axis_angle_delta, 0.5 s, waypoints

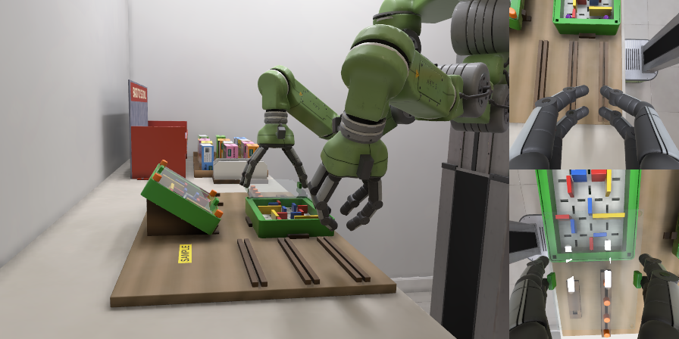R 468 -28 88, 2 12 -99, 100 -1 2, 126, tips 18 -75 147, 18 74 146, -18 80 144, -18 -80 144. L 445 377 108, 0 -42 -91, -100 0 0, 16, tips 18 16 146, 18 -16 146, -18 -16 146, -18 15 147. Base. Camera 683 1002 277, -15 -98 -15, -99 15 2

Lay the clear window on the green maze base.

right position: -0.3 10.6 0.1; rotation: 0.74 0.66 0.12 1.5; thumb: 0.0 0.0 0.0; index: 0.0 0.0 0.0; middle: 0.0 -3.7 0.9; ring: 0.0 3.7 0.9
left position: 0.0 0.0 0.0; rotation: 0.32 0.41 0.86 0.3; gripper: 1.5; thumb: 0.0 -0.1 0.0; index: 0.0 0.0 0.0; middle: 0.0 0.0 0.0; ring: 0.0 0.0 0.0
base: 0.0 0.0 0.0
